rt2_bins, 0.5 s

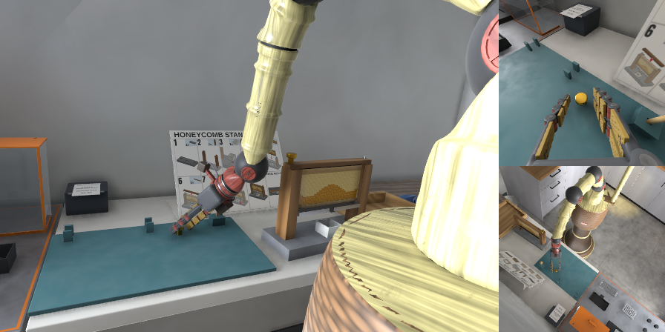R 720 -118 894, 66 24 -71, 34 -94 0, 51. Base. Camera 23 361 1272, 67 -70 -24, -71 -70 7

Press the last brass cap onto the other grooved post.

0 128 128 127 128 128 128 235 128 128 128
